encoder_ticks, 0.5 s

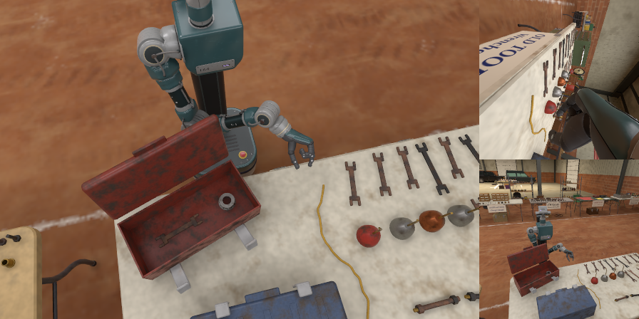R joints 23 -10 -56 107 -9 -68 -45, 471 249 866, 83 -4 -56, 5 100 1, 17, tips 15 25 124, 15 69 125, 6 44 74, -10 40 66, -21 39 60. Torso joints 612. Camera 847 -57 1959, -38 8 -92, 23 97 -1
2308,1937,1407,3270,1950,1273,1540,17,15,25,124,15,69,125,6,44,74,-10,40,66,-21,39,60,612

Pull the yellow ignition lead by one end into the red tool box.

2310,1934,1408,3269,1951,1269,1538,17,15,24,125,15,70,125,6,44,74,-10,40,65,-21,39,59,561
